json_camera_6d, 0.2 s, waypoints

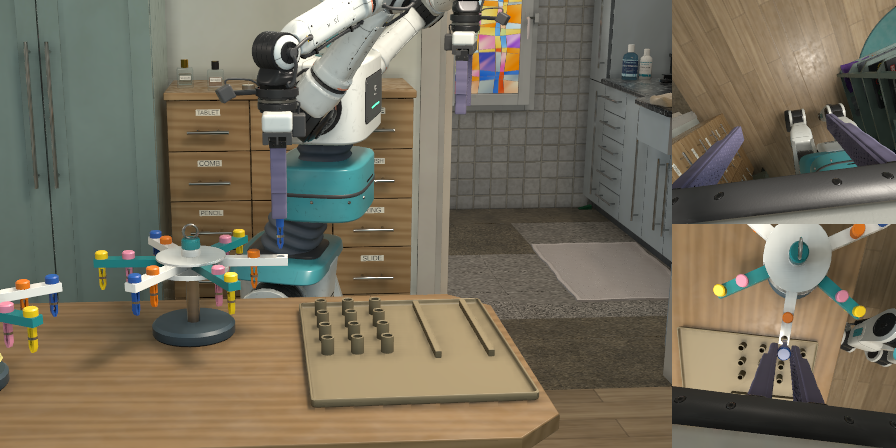R -94 -24 1689, 0 97 25, -4 -25 97, 20. L 289 -272 2325, 0 97 25, -20 25 -95, 128. Base. Camera 620, 0 -97 -25
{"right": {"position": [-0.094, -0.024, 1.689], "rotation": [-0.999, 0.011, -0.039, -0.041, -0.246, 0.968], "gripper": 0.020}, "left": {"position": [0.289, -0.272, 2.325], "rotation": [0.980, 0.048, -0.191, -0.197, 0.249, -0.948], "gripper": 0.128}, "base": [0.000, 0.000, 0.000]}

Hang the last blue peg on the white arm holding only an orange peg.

{"right": {"position": [-0.094, -0.018, 1.691], "rotation": [-0.999, 0.011, -0.039, -0.041, -0.245, 0.969], "gripper": 0.001}, "left": {"position": [0.289, -0.272, 2.325], "rotation": [0.980, 0.048, -0.191, -0.197, 0.249, -0.948], "gripper": 0.128}, "base": [0.000, 0.000, 0.000]}
